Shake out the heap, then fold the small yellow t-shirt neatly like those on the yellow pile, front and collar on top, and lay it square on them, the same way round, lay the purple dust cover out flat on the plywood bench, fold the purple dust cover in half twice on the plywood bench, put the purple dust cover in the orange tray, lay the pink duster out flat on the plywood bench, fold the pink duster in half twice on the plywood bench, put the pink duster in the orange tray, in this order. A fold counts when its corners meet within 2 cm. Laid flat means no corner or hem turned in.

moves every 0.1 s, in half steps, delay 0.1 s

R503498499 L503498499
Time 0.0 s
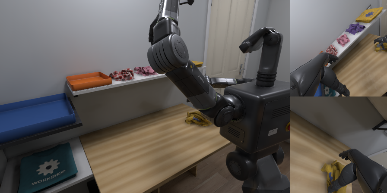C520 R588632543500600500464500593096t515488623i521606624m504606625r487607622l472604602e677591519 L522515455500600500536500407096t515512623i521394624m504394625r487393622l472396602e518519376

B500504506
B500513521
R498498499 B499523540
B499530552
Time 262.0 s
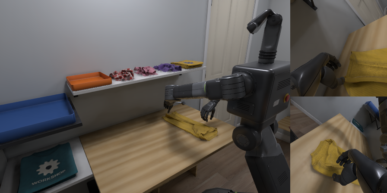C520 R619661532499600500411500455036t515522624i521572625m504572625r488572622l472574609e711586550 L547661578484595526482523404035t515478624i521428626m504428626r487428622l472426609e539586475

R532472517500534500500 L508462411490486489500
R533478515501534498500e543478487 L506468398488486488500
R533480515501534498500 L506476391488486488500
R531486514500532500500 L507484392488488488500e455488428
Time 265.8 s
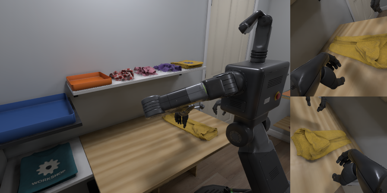C520 R643655539500600501409500541036t515522624i521572625m504572625r488572622l472574609e738579540 L561652499500600500505500400035t515478624i521428626m504428626r487428622l472426609e507582422

R505500489 L505498489e498494499 B506500500
R503498495 L503498495
hold
hold
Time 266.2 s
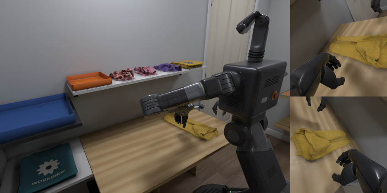C520 R642655540500600500409500541036t515522624i521572625m504572625r488572622l472574609e738579541 L561652500500600500505500400035t515478624i521428626m504428626r487428622l472426609e505582424

hold
hold
hold
R491500488500502500500t500501500i500499500m500499500r500499500l500499500 L518500497500498500500t500498500i500502500m500501500r500501500l500501500
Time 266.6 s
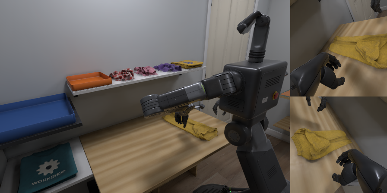C520 R643655539500600501409500541036t515522624i521572625m504572625r488572622l472574609e738578541 L561652499500600500505500400035t515478624i521428626m504428626r487428622l472426609e505582424

R482502472500504500500t500506499 L540502492500496500500t500499500i500501500
R472508457500506500500t500501500 L564508487500494500500
R466514451500508500500 L575516485500492500500
R466522449500510500500 L577522486500492500500
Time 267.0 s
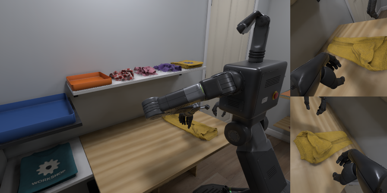C520 R639656533500600500410500544032t515525624i521571625m504571625r488571622l472573609e735583542 L571653497500600500509500400033t515477624i521429626m504429626r487428622l472426609e507587429

R469526451500510500500 L568526488500492500500e535564554
R472530455500510500500 L565532490498492499500
R476534459498510499500 L558538493500492500500
R478544463 L550546495500496500500
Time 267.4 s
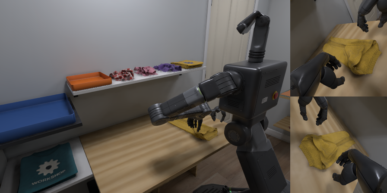C520 R632662523500600500414500550033t515523624i521571625m504571625r488571622l472573609e726597542 L585659495500600500515500401033t515477624i521429626m504429626r487428622l472426609e514601439

R479550469500502500500 L545552495
R484544476e476534490 L533548496
R489534484 L520538498
R495518492 L507520500
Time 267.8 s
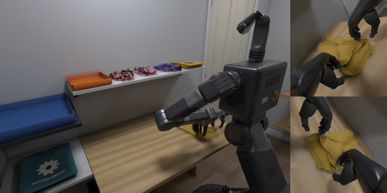C520 R629671517500600500414500552033t515523624i521571625m504571625r488571622l472573609e720607540 L593669494500600500516500401033t515477624i521429626m504429626r487428622l472426609e522611443

hold
R498500499 L499500502
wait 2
L500498500
hold
R499498502
hold
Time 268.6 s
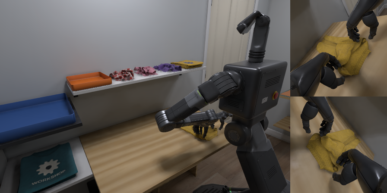C520 R628673517500600500414500552033t515523624i521571625m504571625r488571622l472573609e719609539 L594671494500600500516500401033t515477624i521429626m504429626r487428622l472426609e523613443

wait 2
R498506503 L497514505e501500505
R496514502 L496526510e503502507
R496512502 L498522508
hold
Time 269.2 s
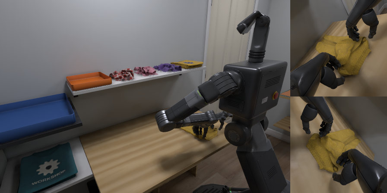C520 R628674517500600500414500552033t515523624i521571625m504571625r488571622l472573609e719609539 L594674495500600500516500401033t515477624i521429626m504429626r487428622l472426609e523613444

hold
hold
R500502500 L500502500
R500510500 L499510502
R500516500 L499516502
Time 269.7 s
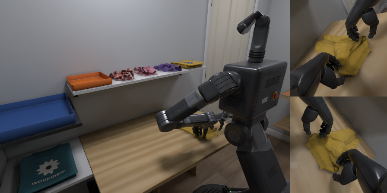C520 R628676518500600500414500552033t515523624i521571625m504571625r488571622l472573609e719610539 L594675496500600500515500401033t515477624i521429626m504429626r487428622l472426609e524613444

R498518499 L498518499
R498516499 L498516499
R500510500
R500506500 L498504499
